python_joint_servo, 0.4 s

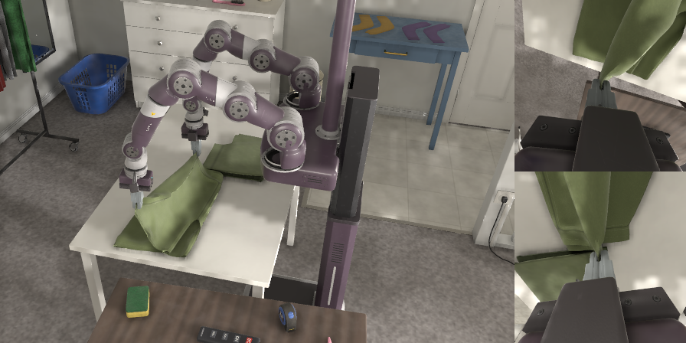R joints -8 68 -12 110 1 16 -85, 447 -131 128, -4 0 -100, 100 4 -4, 4. L joints 13 57 -3 98 0 25 -94, 507 292 193, 6 1 -100, -99 -16 -6, 4. Torso joints 843. Base. Camera -110 1465 1264, 16 -79 -59, -98 -22 3
right.servo_j([-0.146, 1.187, -0.216, 1.924, 0.012, 0.285, -1.477])
right.gripper.move(0.004)
left.servo_j([0.228, 0.995, -0.056, 1.704, 0.004, 0.435, -1.643])
left.gripper.move(0.004)
torso.move(0.843)
base.move(0.000, 0.000, 0.000)

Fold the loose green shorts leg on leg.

right.servo_j([-0.136, 1.286, -0.229, 1.788, 0.027, 0.357, -1.504])
right.gripper.move(0.002)
left.servo_j([0.214, 1.156, -0.082, 1.530, -0.006, 0.472, -1.589])
left.gripper.move(0.000)
